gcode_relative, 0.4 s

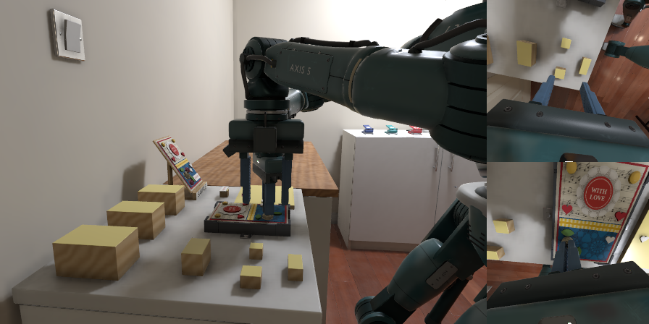R 451 24 51, 0 0 -100, 33 -95 0, 4. L 449 213 138, 0 0 -100, -100 1 0, 50. Base. Camera 426 710 291, 11 -97 -19, -99 -12 0

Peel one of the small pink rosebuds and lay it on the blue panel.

T1 G91 G1 X10.2 Y-37.5 Z14.0 A-0.1 B0.0 C-7.7 S27.6
